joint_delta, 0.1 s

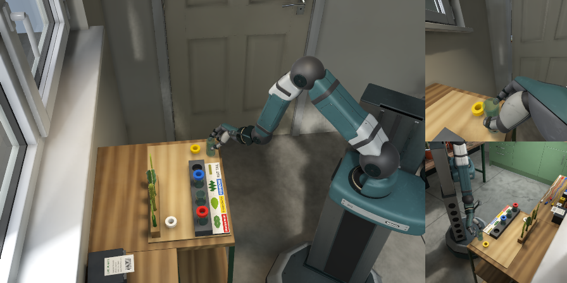R joints 96 47 118 -42 60, 40 -595 70, 47 -55 -69, -76 -65 0, 19, tips 15 24 125, 15 72 125, 7 44 74. Torso joints 710. Base. Camera 1089 18 1358, -60 -35 -72, -50 87 0

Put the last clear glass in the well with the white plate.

R500500500500500483t501513497i501490498m500500497 B500500500
